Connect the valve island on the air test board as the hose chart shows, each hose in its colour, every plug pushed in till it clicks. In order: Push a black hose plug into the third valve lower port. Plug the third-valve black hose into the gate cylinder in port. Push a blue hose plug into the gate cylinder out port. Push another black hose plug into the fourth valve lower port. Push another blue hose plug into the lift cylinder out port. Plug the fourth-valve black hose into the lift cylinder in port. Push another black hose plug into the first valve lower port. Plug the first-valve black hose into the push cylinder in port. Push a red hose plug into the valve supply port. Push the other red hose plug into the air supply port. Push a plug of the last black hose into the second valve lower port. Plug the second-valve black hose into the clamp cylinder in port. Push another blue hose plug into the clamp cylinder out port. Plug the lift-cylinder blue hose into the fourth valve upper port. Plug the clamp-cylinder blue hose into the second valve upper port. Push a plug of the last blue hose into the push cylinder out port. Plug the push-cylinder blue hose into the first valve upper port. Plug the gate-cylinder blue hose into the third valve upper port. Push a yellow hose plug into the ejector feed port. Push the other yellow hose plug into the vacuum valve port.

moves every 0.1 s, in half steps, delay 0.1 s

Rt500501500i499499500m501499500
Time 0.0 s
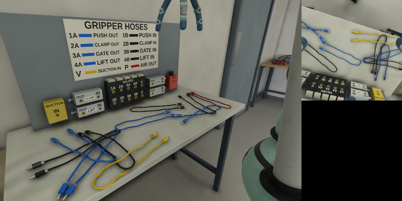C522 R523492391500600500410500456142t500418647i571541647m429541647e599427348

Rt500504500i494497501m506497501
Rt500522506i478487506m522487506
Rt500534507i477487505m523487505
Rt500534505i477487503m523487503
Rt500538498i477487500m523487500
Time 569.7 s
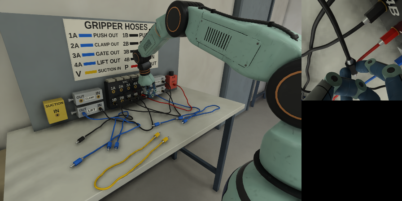C522 R495582473510597522547476585019t500528600i509510643m491494639e526487390

R446508463496436520500
R446508465502434520500
R447508467508436518500
R443510468516436516500
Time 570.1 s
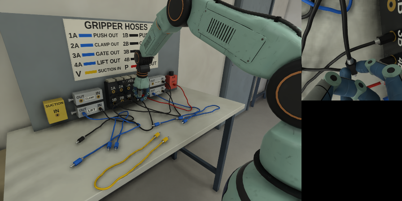C522 R483584465486597521506479598019t500528600i509510643m491494639e527480387

R439514469522436516500
R436516471525440513500
R434516473526448508500
R442514477520464504500
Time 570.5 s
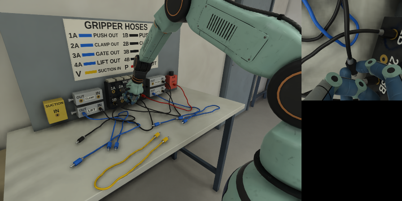C522 R469587459467591527465462586019t500528600i509510643m491494639e525477384

R454512481513478502500
R475506489
R492502496
R500500500500498500500
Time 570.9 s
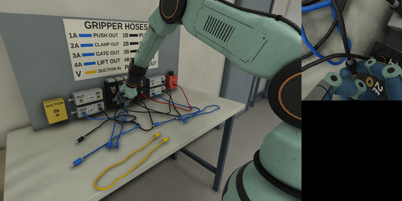C522 R461589456463588529454455577019t500528600i509510643m491494639e521478382

R500500500
hold
R499498498500498500500
R506486485499488492500
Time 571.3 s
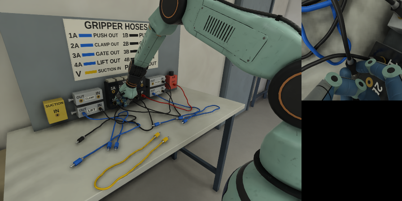C522 R461589456462588529453455576019t500528600i509510643m491494639e521478382

R513472468500478481500
R514464453502464474500
R511462444504452473500
R504468448502442480500
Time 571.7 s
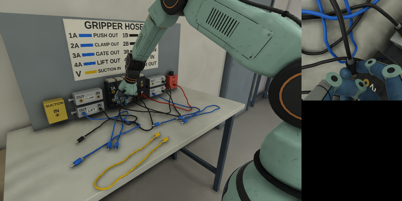C522 R463583448470593522432463563019t500528600i509510643m491494639e522473379

R500480456499438490500
R495486458496436495500
R491488459497434497500
R488492458499434496500
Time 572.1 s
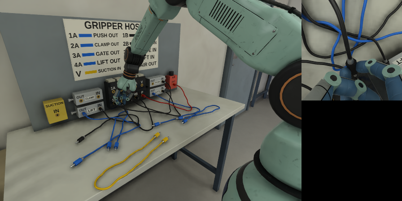C522 R462578437470595508408469525019t500528600i509510643m491494639e523468375

R488496458499436496500
R486498456500436494500
R483502453500436494500
R479504450501436496500
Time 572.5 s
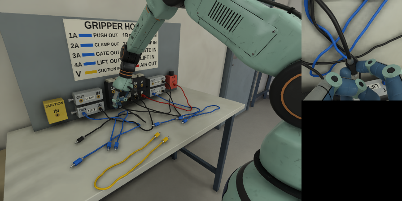C522 R459577427473596494407472477019t500528600i509510643m491494639e521468375

R479508448503436495500
R478512446504434494500
R478514446504436494500
R477514449503438495500
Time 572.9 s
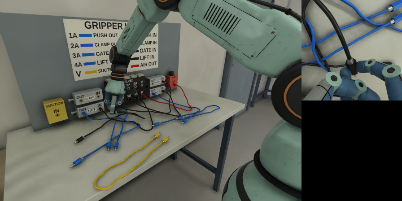C522 R455580415483597485428477435019t500528600i509510643m491494639e516471372

R475516449503436497500
R474522447506436498500
R474524445508436498500
R469530443508438498500
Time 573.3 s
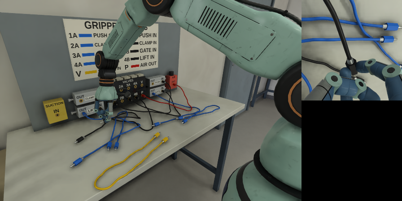C522 R449584404493598483467482408019t500528600i509510643m491494639e509474368

R466538440508438499500
R466544446509442501500
R471546455509452501500
R481542468506472500500
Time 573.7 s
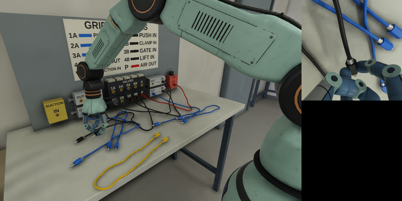C522 R442593392501599488511488401019t500528600i509510643m491494639e501479362

R490534482504490501500
R496518493
hold
hold
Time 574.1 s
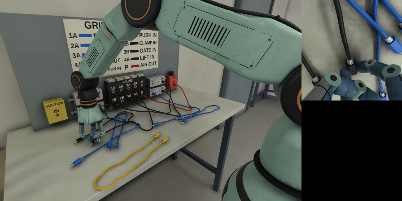C522 R440598388502600491520491402019t500528600i509510643m491494639e498482360

hold
hold
hold
Ri502500498m493505503
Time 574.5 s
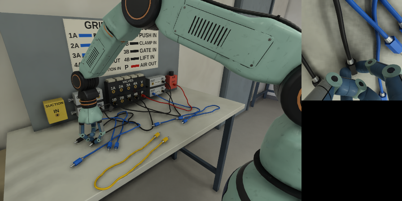C522 R440598388502600491519491402019t500528600i509510643m491494639e498482360

Ri508505498m491505500
Rm492505499
Rt500500501i508505498m492505498
Rt500500502i508502503m490510505
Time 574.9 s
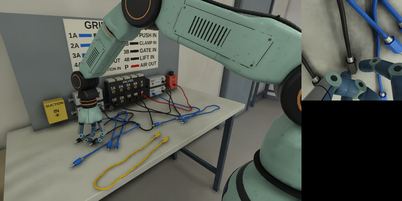C522 R440598388502600491519491402027t500528600i515514641m484498639e498482360

Ri504499504m496510506
Ri500496504m501507505
Ri499497503m502505504
hold
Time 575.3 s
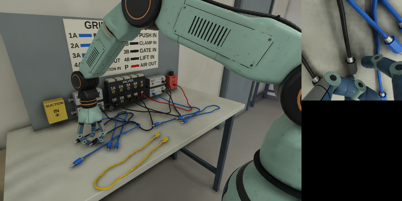C522 R440598388502600491519491402034t500528602i520513645m479509644e498482360

hold
hold
R502480499500502500500
R502462499500506500500
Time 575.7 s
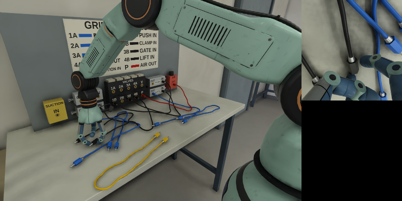C522 R440598388502600491519491402034t500528602i519512646m479511647e498482360

R504460499496524501500
R504468501492544501500m501500500
R507472502490552501500
R508476499490550501500
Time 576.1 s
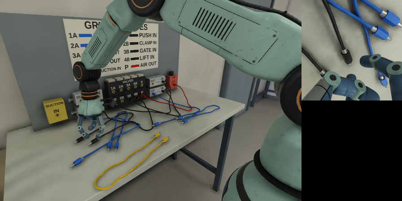C522 R441590388498599487496487401034t500528602i519512646m479511647e501477359

R508474499490552503500
R511474501490552501500
R511474501490552501500
R508478499490548501500m500501500
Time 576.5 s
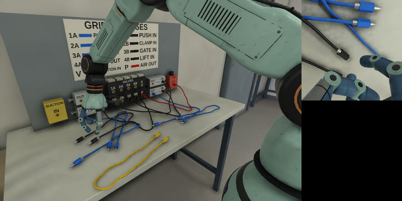C522 R443584388490598482458480411033t500528602i519512646m480511647e505471360

R506486500494530502500
hold
R500498500498500501500
hold
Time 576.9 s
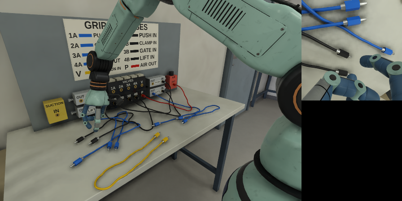C522 R444582388486597481443476421034t500528602i519512646m480512647e508467360

hold
R493528511503504497500
R488556521508510493500
R488566523508512493500
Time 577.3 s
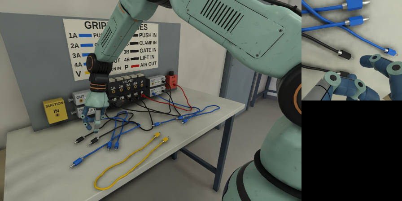C522 R443586390487598482441478422034t500528602i519512646m480512647e507469361

R491560518507510496500
R495550510
R499538503
R499518503
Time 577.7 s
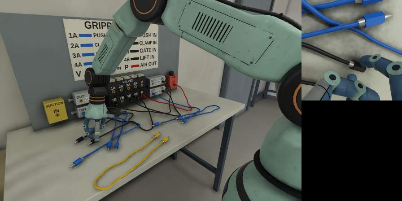C522 R441598393489598486436483425034t500528602i519512646m480512647e502479364

hold
R500502500m500499500
hold
Rm499499501
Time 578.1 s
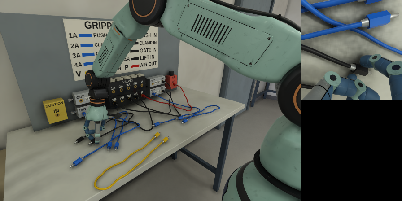C522 R441599393489598487436483425033t500528602i519512646m481512646e502480364

R504500501m499498501
R507498502
hold
hold
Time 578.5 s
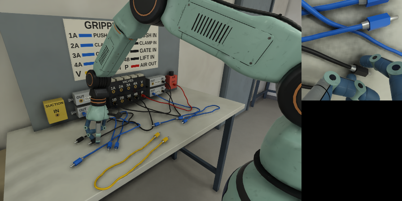C522 R442599393489598487436483425033t500528602i519512646m480510647e502480364

R500500500m501501499
Rm501502499
Ri494496501m507498499
Ri487492493m513493494
Ri487492493m513492493
Ri487492493m513493493
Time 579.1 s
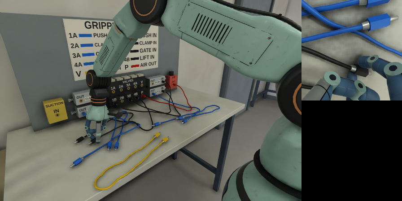C522 R442599393489599487436483425026t500528602i515509646m485509646e502480364

Ri486495492m514495492
Ri485497492m514497493
Ri486499492
Ri487500494m515499493
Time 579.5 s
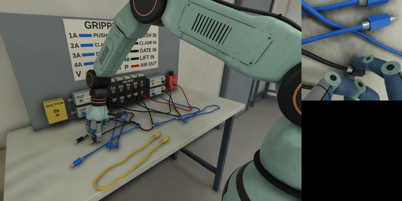C522 R442599393489599487436483425021t500528602i512503642m485503644e502480364

Rt500500498
hold
hold
hold
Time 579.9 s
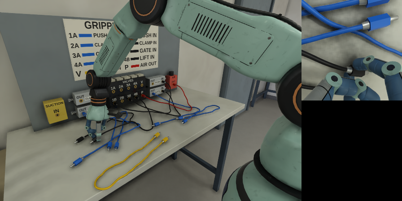C522 R442599393489599487436483425021t500528601i512504642m485503644e502480364

hold
R500494500t500500502
R500486500
R500476500
R500472500
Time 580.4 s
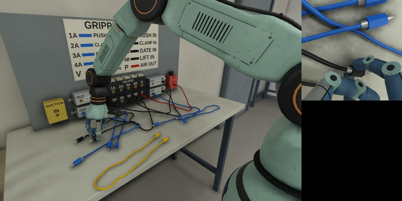C522 R442597393489599487436483425021t500528602i512504642m485503644e503479364

R500480500
Rt500500499
hold
hold
hold
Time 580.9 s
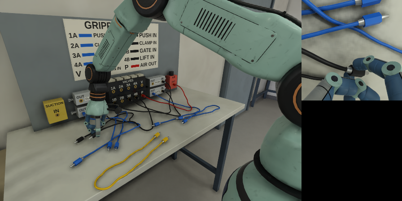C522 R442594393489599487436483425021t500528601i512504642m485503644e504476363

Ri488496498m512499500
Ri483494489m518495489
Rt500500501m519494488
Ri485495489m520495487
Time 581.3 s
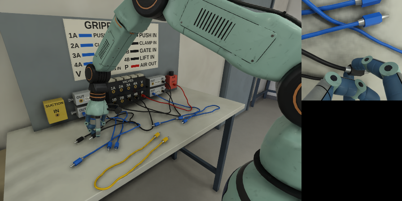C522 R442594393489599487436483425020t500528601i510501641m485501645e504476363

Ri486499493m520499490
Ri487500494
Rt500500498
hold
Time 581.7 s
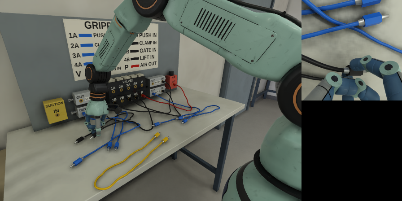C522 R442594393489599487436483425020t500528602i510500640m485500644e504476363

hold
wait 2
Rt500500501i486500496m520497489
Rt500500502
hold
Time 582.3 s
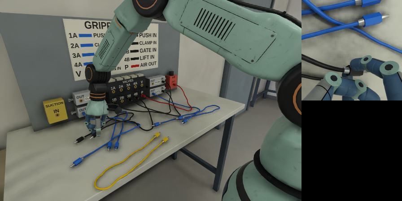C522 R442594393489599487436483425020t500528601i510501640m485500644e504476363

Ri484498494
Rm519498490
Rt500500498i483497492
Rm519499491
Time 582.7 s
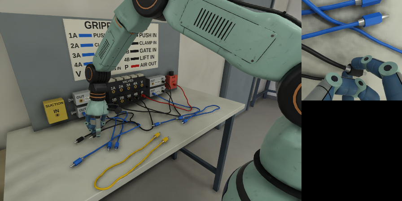C522 R442594393489599487436483425020t500528602i511502643m485500644e504476363

hold
hold
R506474498499500503500
R513444496494502506500
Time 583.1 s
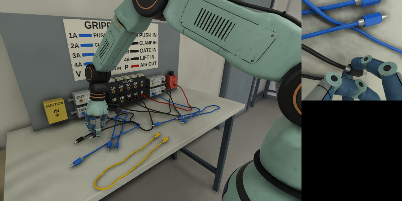C522 R442594393489599487436483425020t500528600i511501643m485500644e504476363

R533420498482510514500
R553412502472522524500
R573412516477544526500
R585420529482564523500
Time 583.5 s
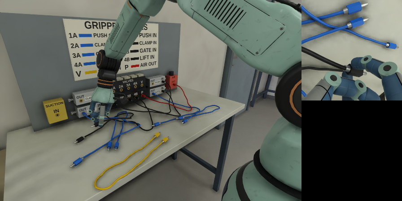C522 R448578392477595477433467433020t500528600i511501643m485500644e514464363

R593432539485572520500
R595444551489576518500
R582464557496580512500
R568484560499582504500
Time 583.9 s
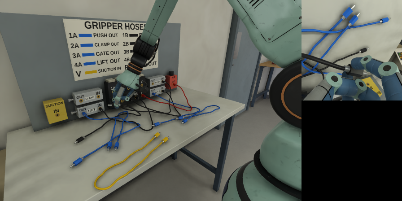C522 R468563401451586488416450478020t500528600i510501643m485500644e535447360

R555502564500582500500
R543516568499580498500
R533526569499576496500
R519530565498566494500
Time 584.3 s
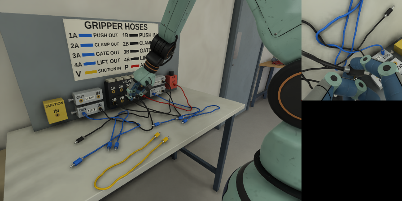C522 R481562416451585519421448531020t500528600i510500643m485502644e541442356

R507530554498544492500
R497526543496524493500
R491526537495516491500
R487528536495516491500
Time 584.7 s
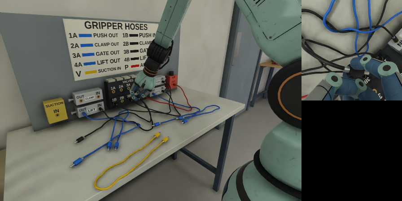C522 R484568428464588531435452559020t500528600i510500643m485502644e537446361

R480532540493518492500
R470538550491520490500
R453550562489514487500
R438556569490506489500
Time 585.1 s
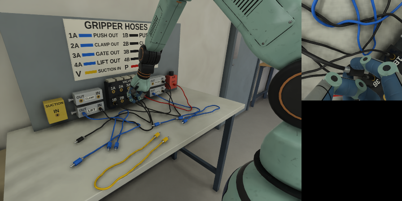C522 R480575437474592530440460569020t500528600i510500643m485501644e530455369

R436552567497502497500
R440544560506500506500
R452532547511500509500
R466520536509500508500
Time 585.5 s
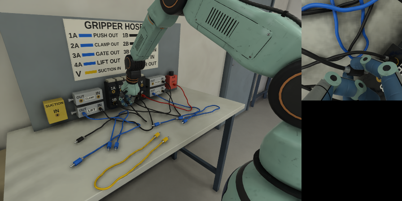C522 R467587452478594527440465572020t500528600i510500643m485501644e521474379

R482510521506500504500
hold
hold
hold
